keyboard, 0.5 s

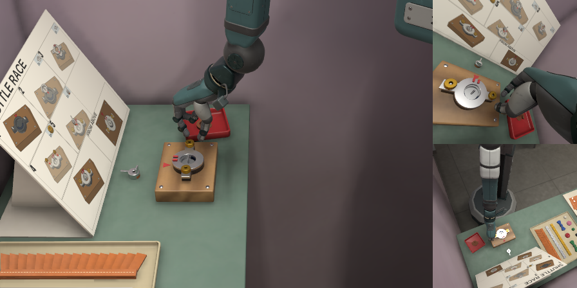R -82 796 1099, 0 100 0, -88 0 47, 9, tips 15 30 124, 15 64 125, 7 44 74. Base. Camera 861, -3 60 80, 100 4 0

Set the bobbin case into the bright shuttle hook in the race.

> a22 r23 s7 i5 q5 j5 x2 thumb 0 2 0 index 1 -3 -1 middle 1 0 0
